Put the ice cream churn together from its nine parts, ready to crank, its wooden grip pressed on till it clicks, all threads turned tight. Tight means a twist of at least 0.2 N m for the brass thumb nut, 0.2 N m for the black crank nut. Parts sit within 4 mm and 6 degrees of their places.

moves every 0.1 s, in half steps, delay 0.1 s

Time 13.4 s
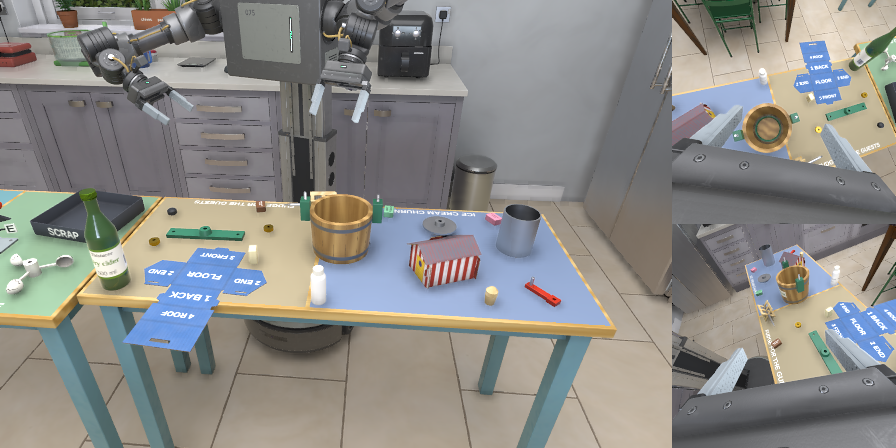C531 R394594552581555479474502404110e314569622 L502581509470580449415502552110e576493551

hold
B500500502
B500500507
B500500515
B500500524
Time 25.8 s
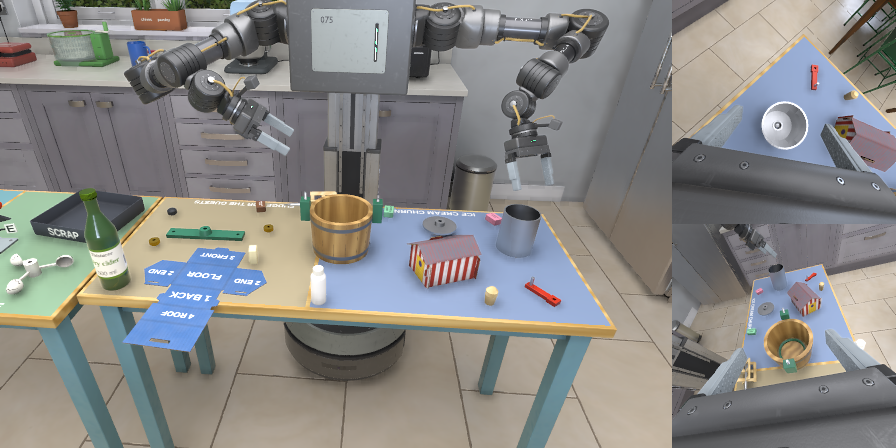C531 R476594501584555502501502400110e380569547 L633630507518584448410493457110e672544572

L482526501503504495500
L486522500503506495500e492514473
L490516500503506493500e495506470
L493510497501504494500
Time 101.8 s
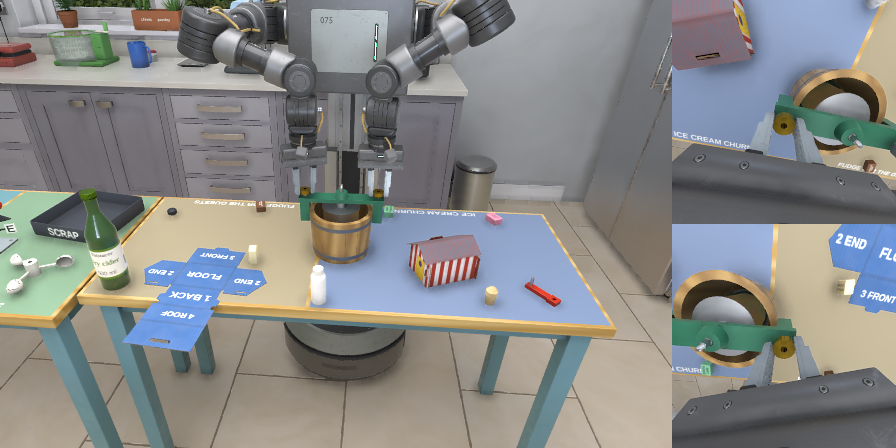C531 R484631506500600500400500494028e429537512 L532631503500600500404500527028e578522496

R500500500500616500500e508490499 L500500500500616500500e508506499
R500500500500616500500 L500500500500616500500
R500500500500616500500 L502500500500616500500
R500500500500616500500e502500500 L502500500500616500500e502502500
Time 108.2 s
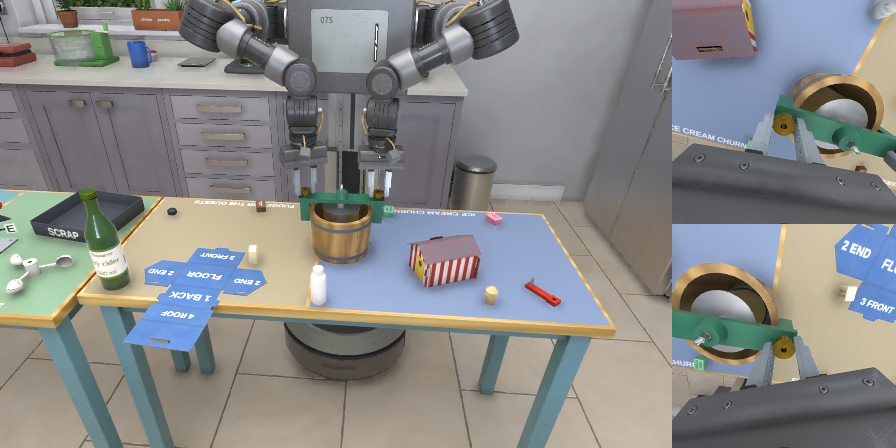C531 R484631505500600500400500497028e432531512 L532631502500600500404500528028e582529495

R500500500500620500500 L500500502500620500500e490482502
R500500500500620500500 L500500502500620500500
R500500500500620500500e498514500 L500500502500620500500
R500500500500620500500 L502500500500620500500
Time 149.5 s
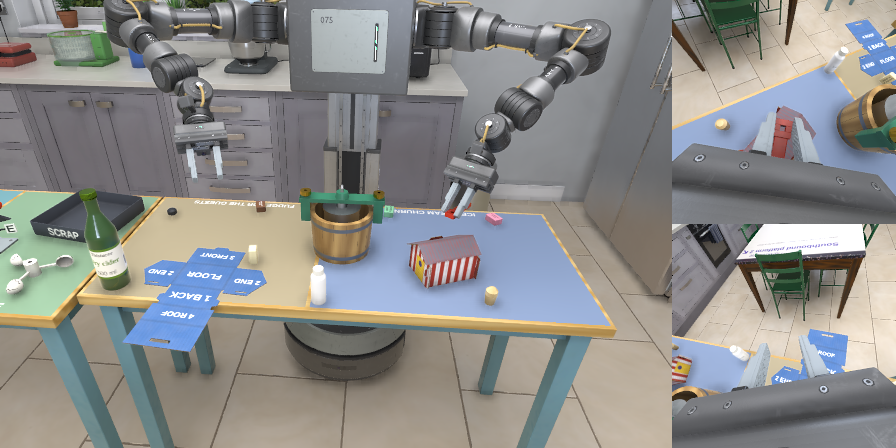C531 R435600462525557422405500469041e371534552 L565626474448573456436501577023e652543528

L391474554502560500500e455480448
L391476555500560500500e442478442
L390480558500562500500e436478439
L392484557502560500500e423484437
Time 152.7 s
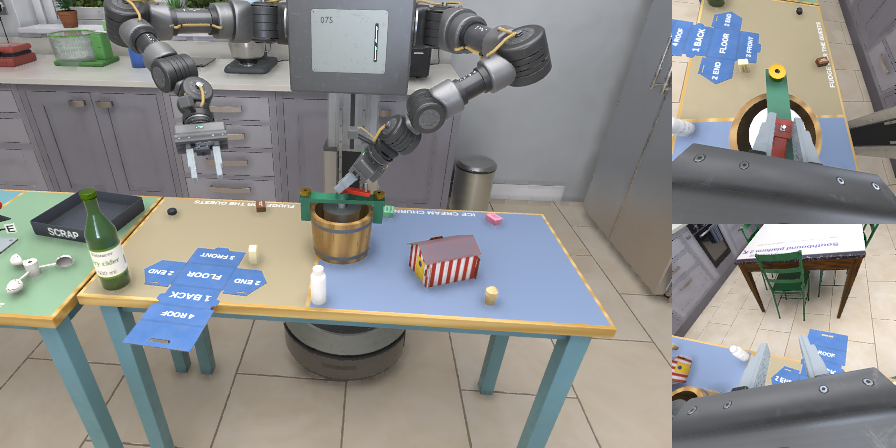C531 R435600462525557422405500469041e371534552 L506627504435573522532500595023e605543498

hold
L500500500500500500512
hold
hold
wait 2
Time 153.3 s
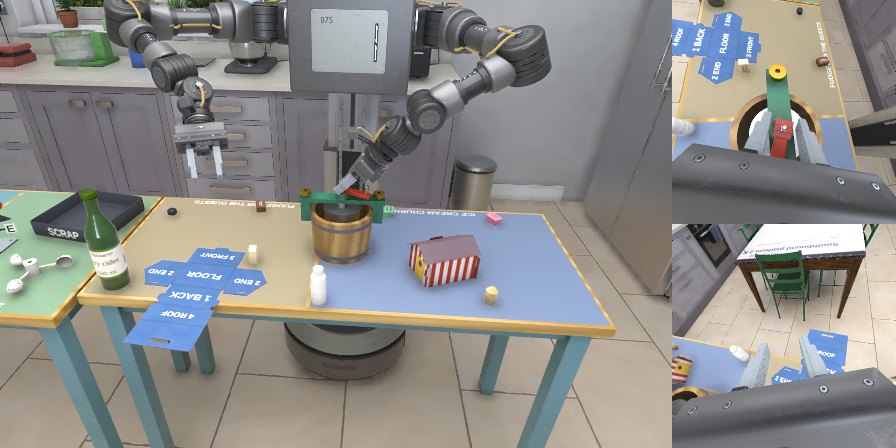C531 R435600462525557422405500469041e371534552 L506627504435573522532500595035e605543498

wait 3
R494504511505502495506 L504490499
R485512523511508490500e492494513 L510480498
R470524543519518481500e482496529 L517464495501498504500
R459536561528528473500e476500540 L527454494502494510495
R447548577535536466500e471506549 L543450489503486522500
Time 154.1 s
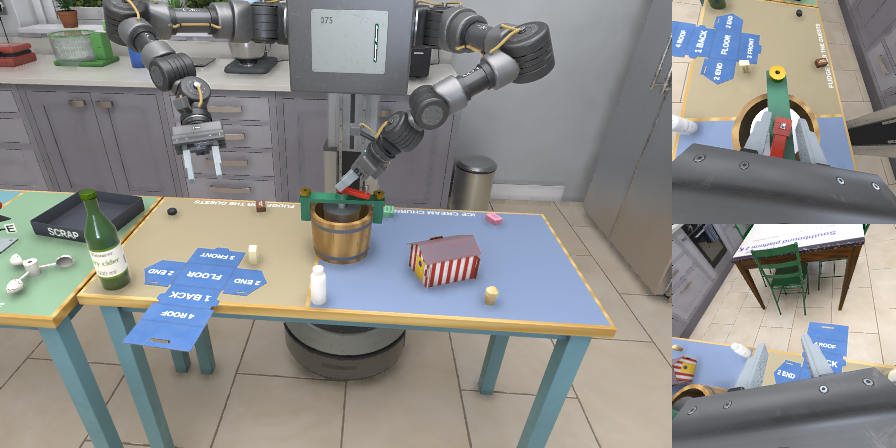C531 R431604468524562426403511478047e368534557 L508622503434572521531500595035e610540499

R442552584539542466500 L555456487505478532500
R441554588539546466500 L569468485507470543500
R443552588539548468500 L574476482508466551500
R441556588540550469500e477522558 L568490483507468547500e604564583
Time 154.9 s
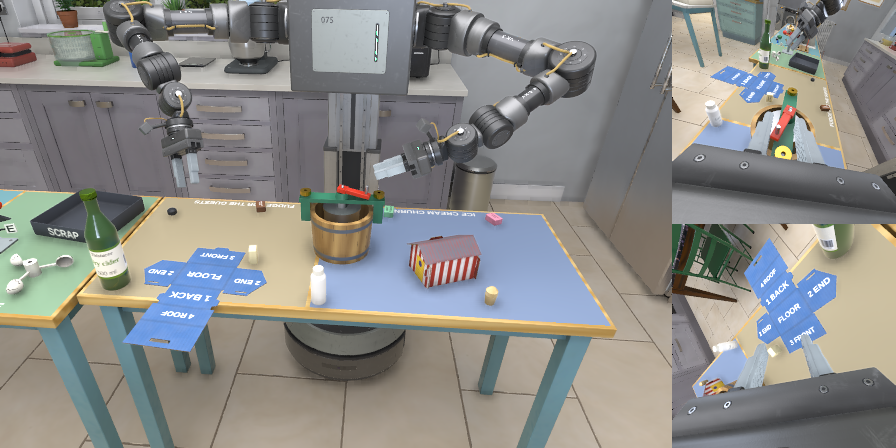C531 R408625502516586451427543553047e358539579 L529613499406535499499500600030e644556522

R439558587536558482500
R443560586534560487500
R443560586533560489500
R441562586533562491500
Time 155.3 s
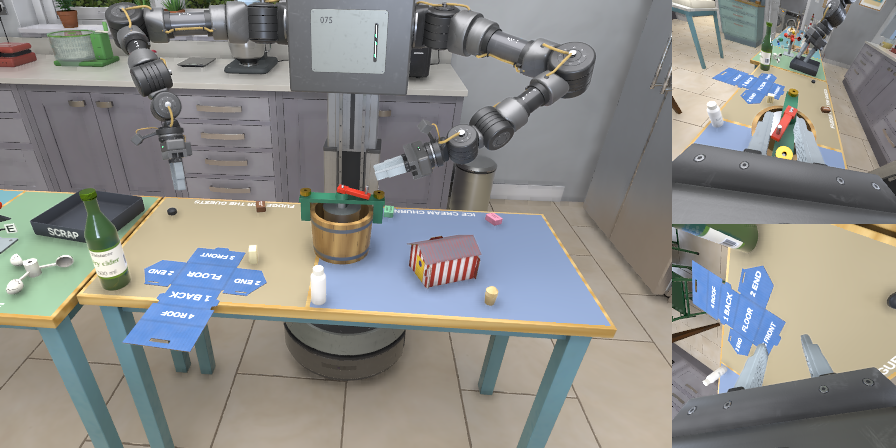C531 R395637519510594468461533586047e356542587 L529613498406534499499500600030e644556522

R440562584531562493500
R442564584530564495500
R444562582528562500500
R447558577527558502500e500520510
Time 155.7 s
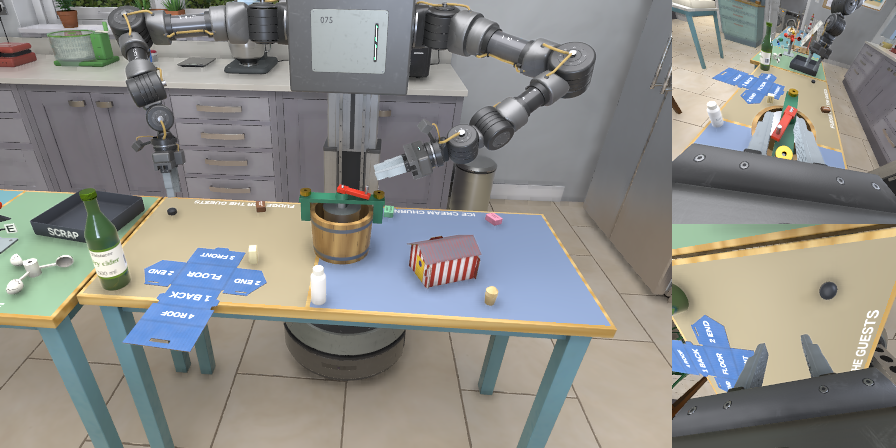C531 R384650536505599485504515599047e356545590 L528613498406534499499500600030e644556522

R454552566523552503500
R465540550517540503500
R480524529510524502500
R490510516504512501500
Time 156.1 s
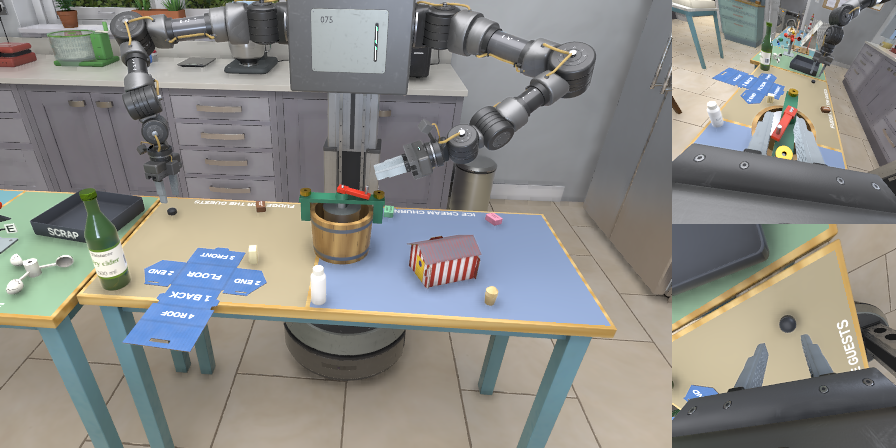C531 R375660549500600499537501593047e356548591 L528613498406534499499500600030e644556521

hold
R500500500
hold
hold
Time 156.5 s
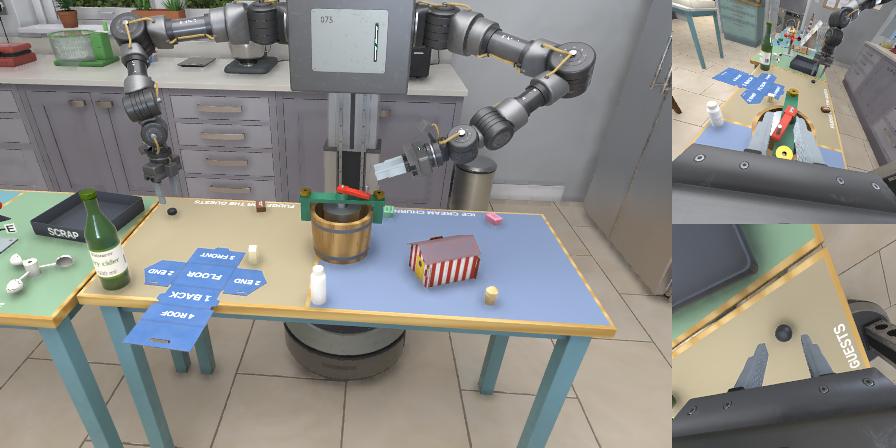C531 R374660550500600500539500592047e356549591 L529613498406534499499500600030e644556521

hold
R502508500 L494508501
R502520500 L488516502
R502534500 L480528501
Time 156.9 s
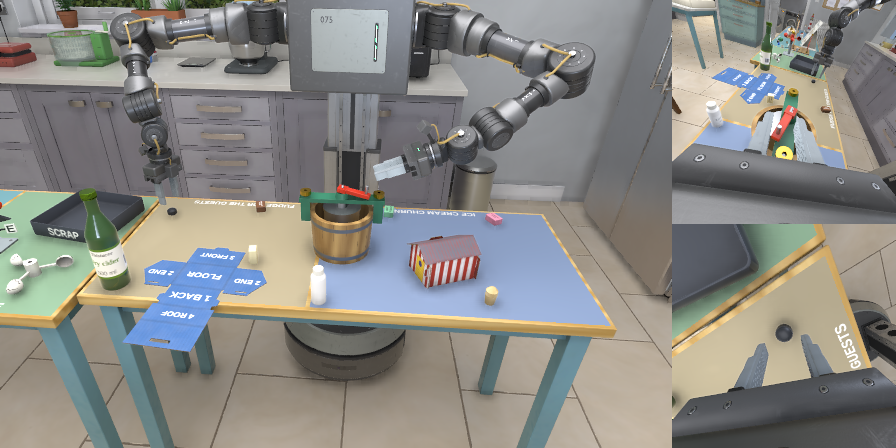C531 R375662549500600500538500592047e356549590 L527614499406534499499500600030e643557521

R500544498 L474534500500498500500
R500546500 L472538500
R500540500 L478532499
R500528502 L484522500
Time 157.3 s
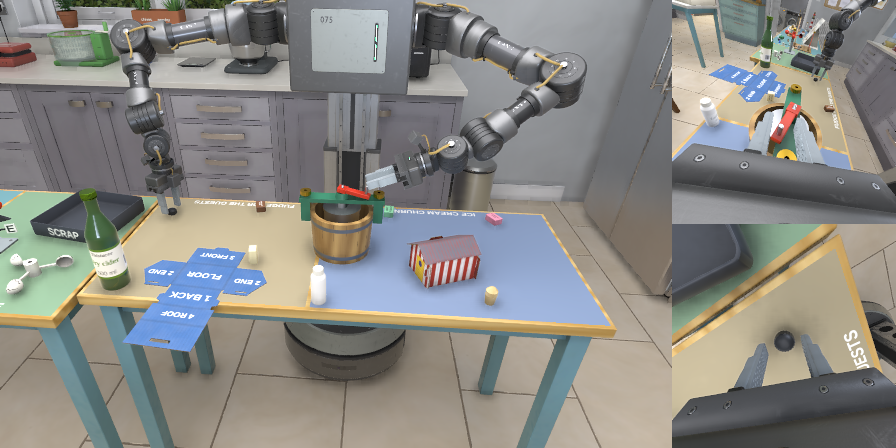C531 R375671549500600500538500592047e358553585 L522621499406534499499500600030e638562518

R500516500 L492514499
L496506501
hold
R500500500
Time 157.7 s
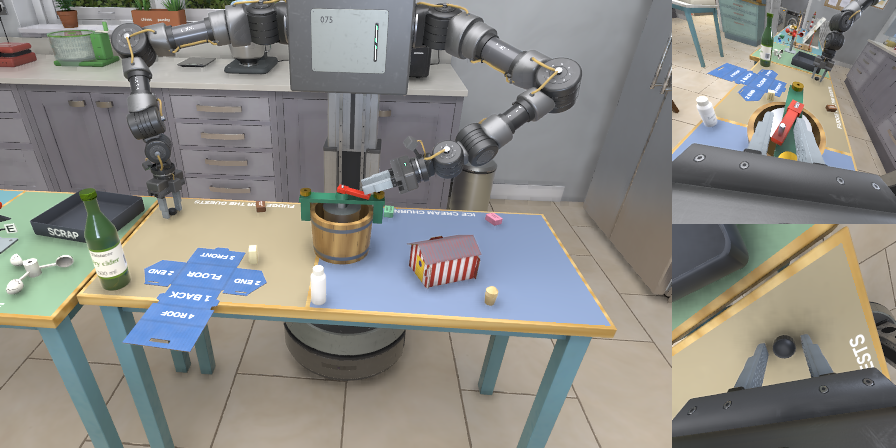C531 R375673549500600500538500592047e358555584 L521623498406534498498500600030e637564517

R500500502500500500460 L500500500500500500479
R500500502500500500460
R500500500500500500460
R500500500500500500460
R500500500500500500472
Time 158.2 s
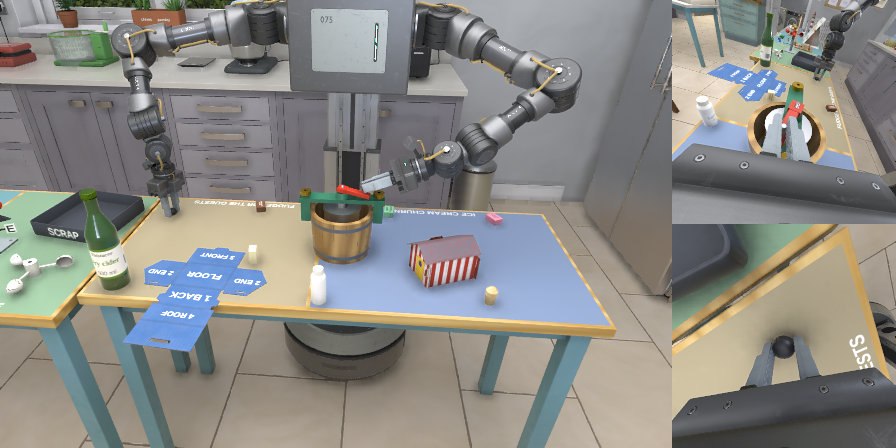C531 R375673549500600500538500592027e358555584 L521623498406534498498500600008e637564517

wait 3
R504486499500494500500
R512470496500486500500
R529448489500464500500
R546432485502442500500
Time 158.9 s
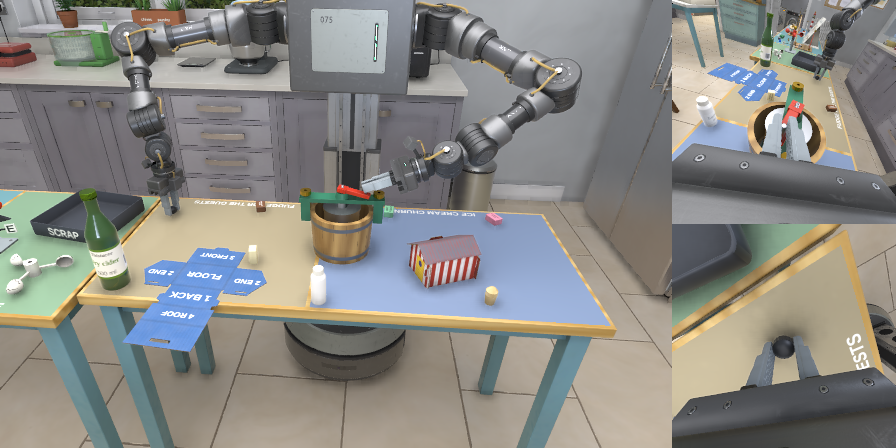C531 R376669549500600500532500595027e357552586 L521623498406534498498500600008e637564517

R563422476500420502500
R577420472500406500500
R584424469500398500500
R587430464502396500500e516476433
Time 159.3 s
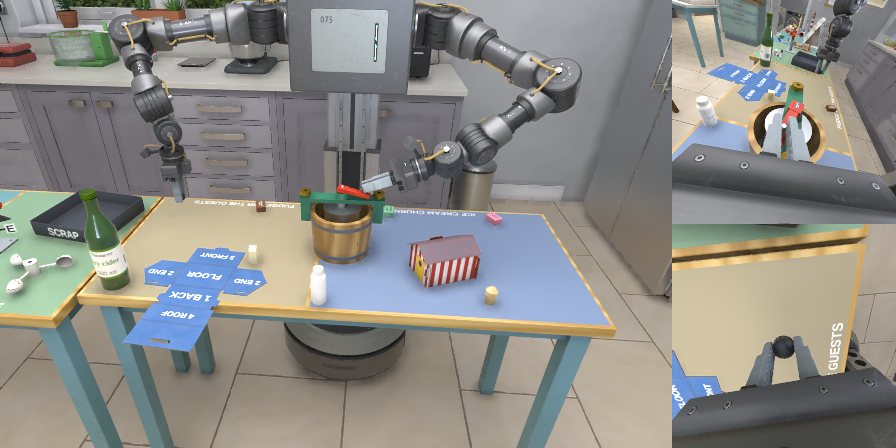C531 R391652543500600499467501594027e358548581 L521623498406534498498500600008e637564517

R589436460502396500500e525474415
R591442458500396500500e532470408
R594446457500394500500e539472403
R596450455500396500500
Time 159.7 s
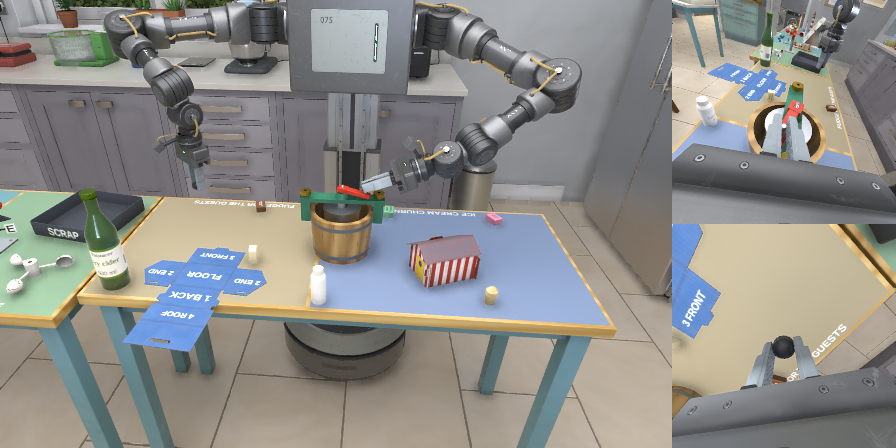C531 R407641536500600500417500556027e364542564 L521623498406534498498500600008e637564517

R599454458500396500500
R601456460500396500500
R604460466502396500500
R607464469500398500500e582470406
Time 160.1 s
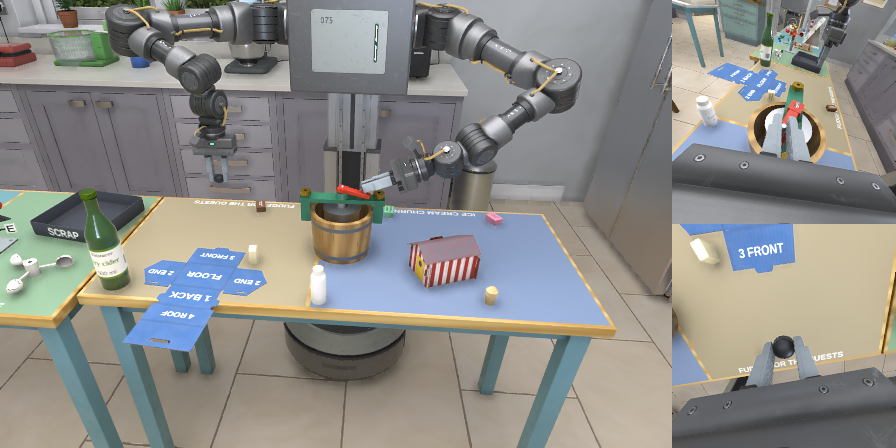C531 R427632528500600500401500487027e377537543 L521623498406534498498500600008e637564517

R609468473500398500500e593468409
R611470474500396500500e598468416
R611472472500396498500e610456426
R611476471500396500500e613458434
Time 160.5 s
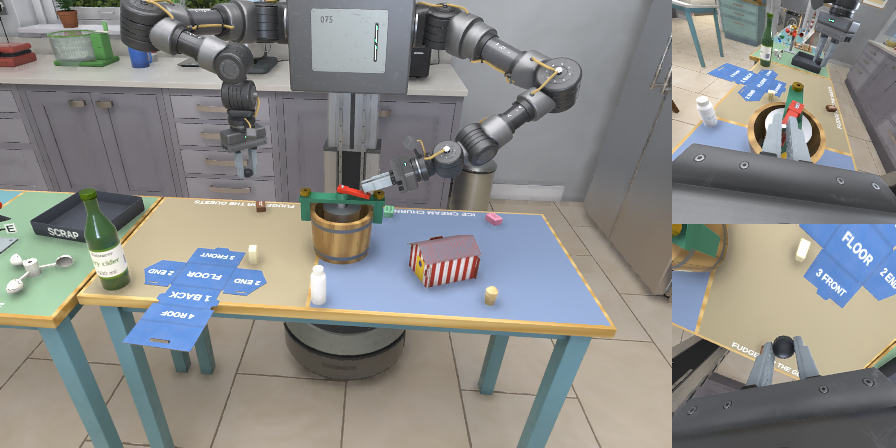C531 R449626522500600500434500424027e397530526 L521623498406534498498500600008e637564517

R610476467500396500500e608466443
R612480464502396500500e608480451
R610484463500396498500e605484461
R608488463500398498500e605486469
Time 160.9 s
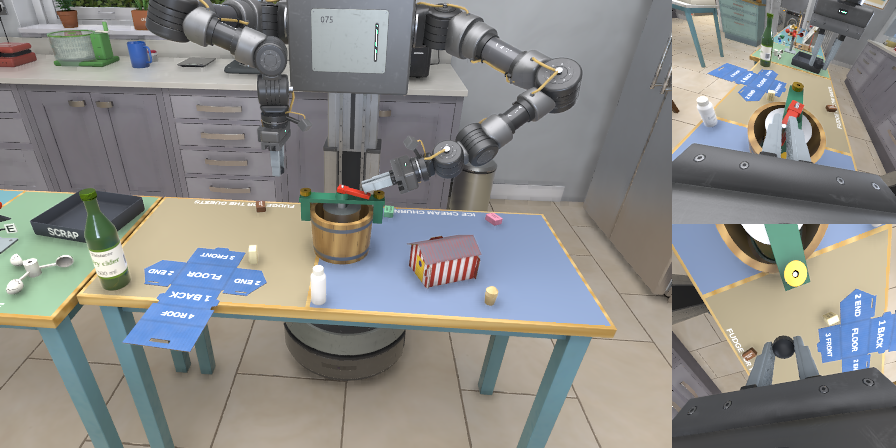C531 R471621515499600501501501400027e420525516 L521623498406534498498500600008e637564517

R610488463500396498500e605484475
R610492463500396500500
R604494464500402500500
R592498467500412500500
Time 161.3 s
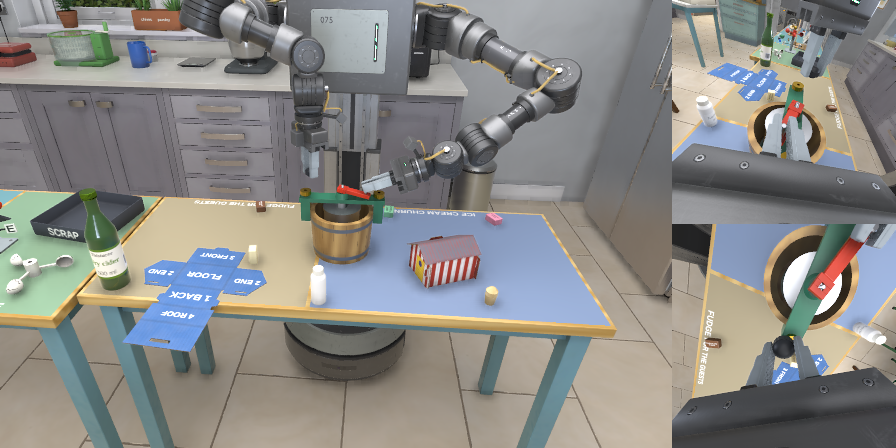C531 R493619508500600501566501425027e441522512 L521623498406534498498500600008e637564517

R567498475498434498500
R542498485498456498500
R519498493500478498500
hold
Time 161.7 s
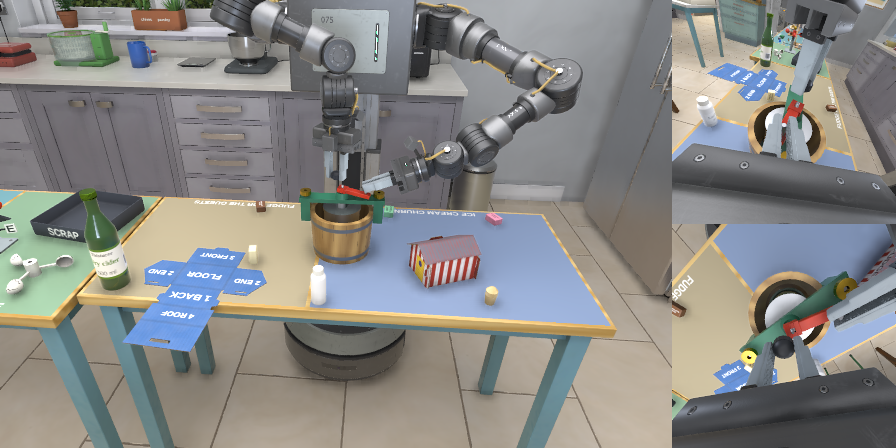C531 R505619503500600500591500458027e452521511 L521623498406534498498500600008e637564517

R500500500
hold
hold
R506506501
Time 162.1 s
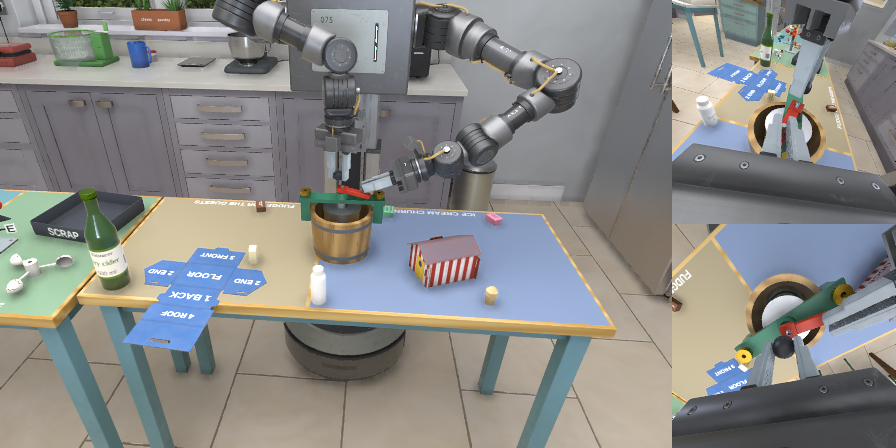C531 R506619503500600500591500459027e452521511 L521623498406534498498500600008e637564517

R512512502
R514518502
R510518500
R504518501
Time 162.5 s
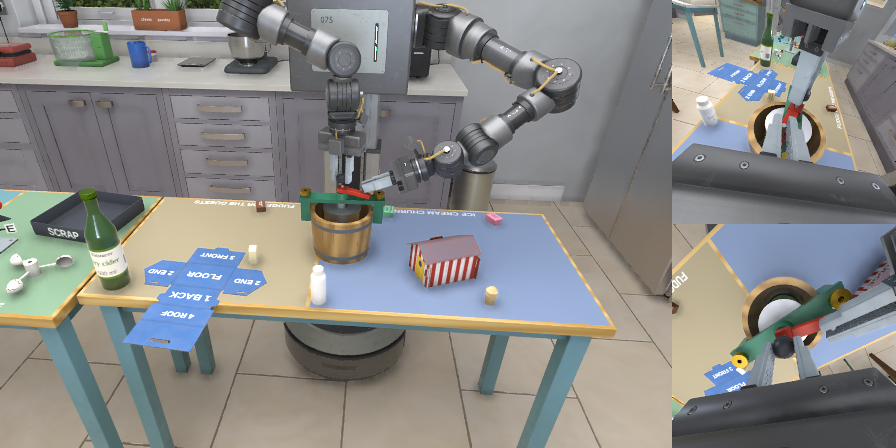C531 R508622503500600500591500459027e454524511 L521623498406534498498500600008e637564517

R500514502
R498510500
R500506500
R500504500
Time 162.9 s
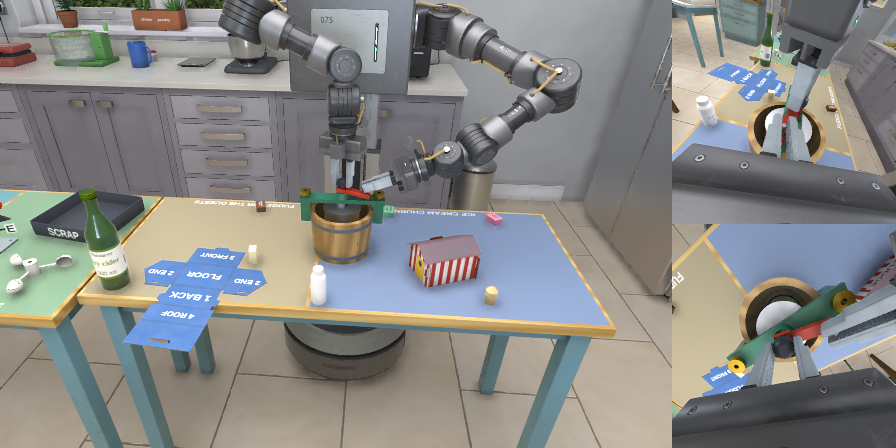C531 R508624503500600500591500459027e455526511 L521623498406534498498500600008e637564517

hold
hold
R500500500500518500509
R500500500500540500500
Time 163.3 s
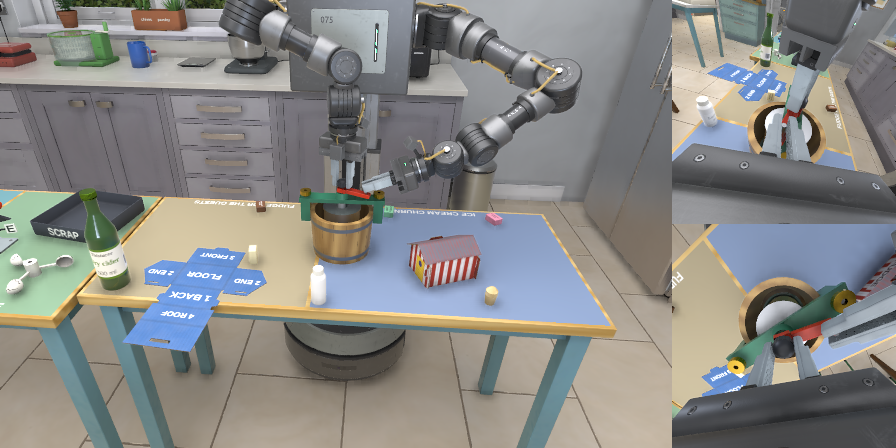C531 R508625503500600500590500456027e455526511 L521623498406534498498500600008e637564517

R500500500500564500500
R500500500500582500500
R500500500500600500500
R500500500498610500500
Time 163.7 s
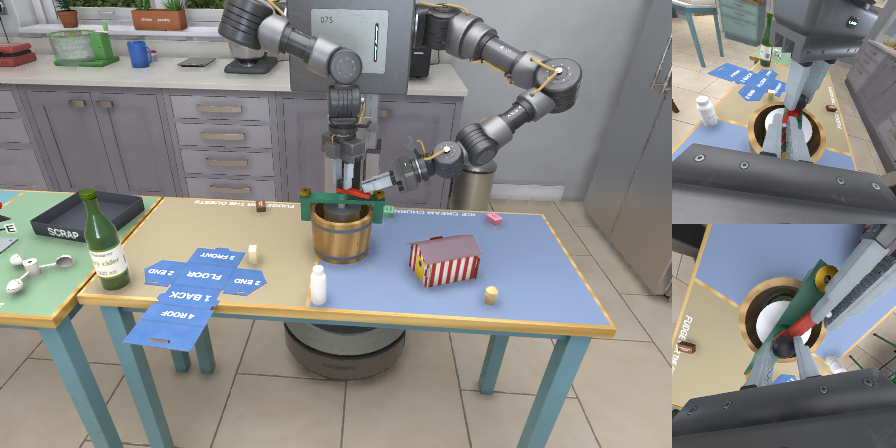C531 R508625504500600501555501416028e454530510 L521623498406534498498500600008e637564517

R500500500498616500500e500500500
R500500500500616500500
R500500500500616498500e502494502
R500500500500616498500e496496501
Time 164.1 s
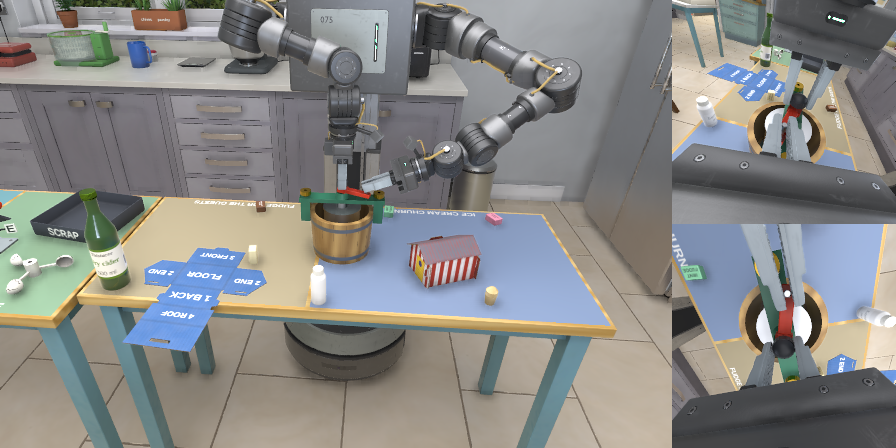C531 R508625504500600500478500402028e453530510 L521623499406534498498500600008e637564517

R500500500500616500500
R502500500500618500500e500498500
R502500500500616500500
R502500500498616500500e500494500
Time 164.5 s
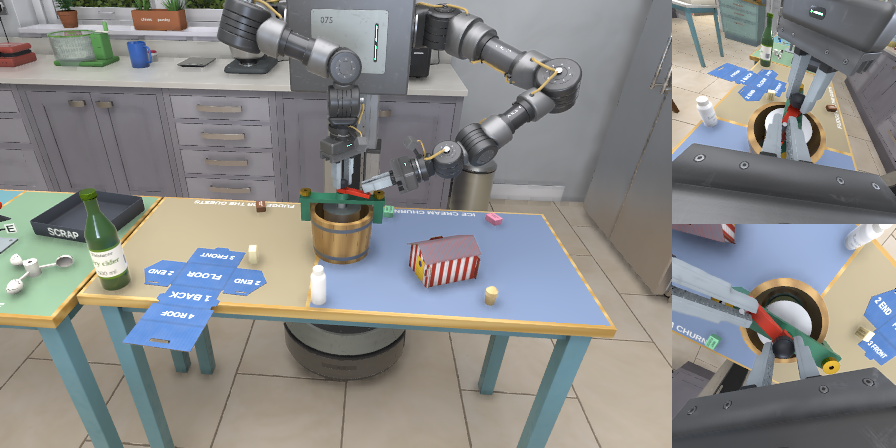C531 R508625504500600500415500448028e453530510 L521623498406534498498500600008e637564517

R502500500500618500500e500498500
R502500500500616500500
R502500500500618500500e500498500
R502500500500618500500
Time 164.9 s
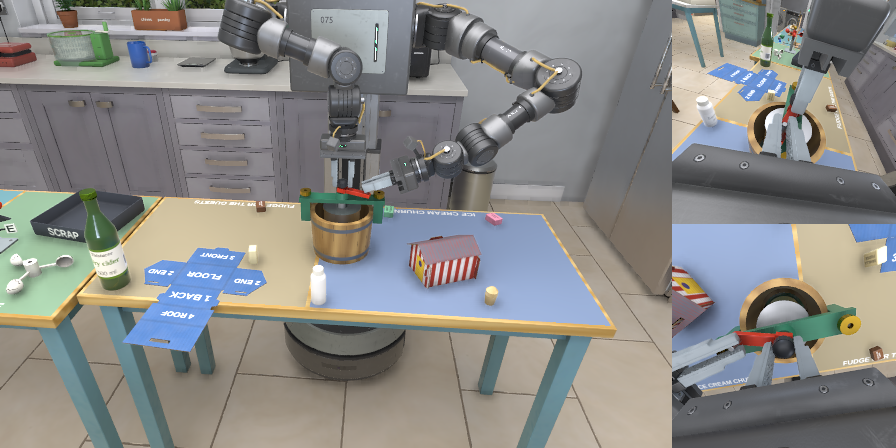C531 R508625504500600500403500526028e453531510 L521623498406534498498500600008e637564517

R502500500500618500500e500496500
R502500500500616500500e500496500
R500500498500616500500
R500500498500616500500e500500500
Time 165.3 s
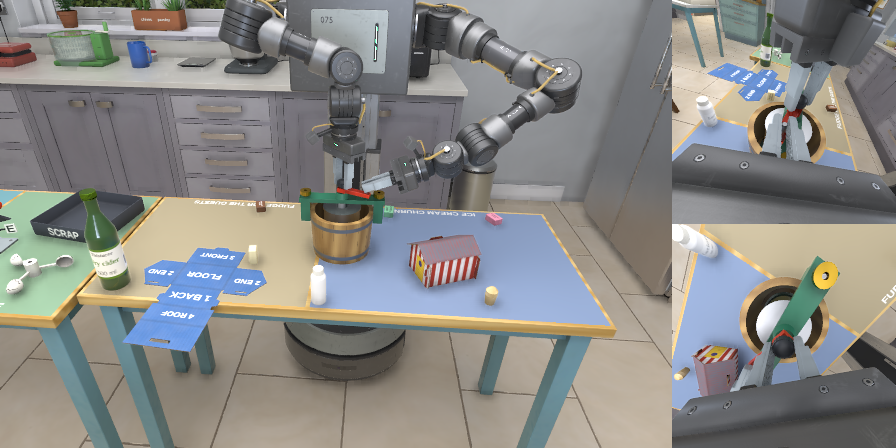C531 R509625504500600500452500588028e454531510 L521623498406534498498500600008e637564517

R500500498498616500500e500498500
R500500500498616500500e504492501
R500500500500616500500e500500500
R500500498500614498500
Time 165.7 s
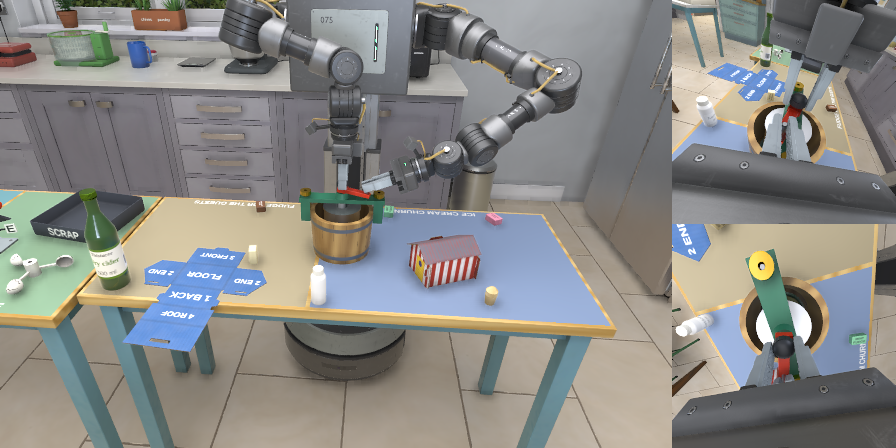C531 R509625504500600500530500595028e454530510 L521623498406534498498500600008e637564517

R500500498500608498500e498500500
R500500498500596500500e504492501
R500500500500576500500 L500500502
R500500500500556500500
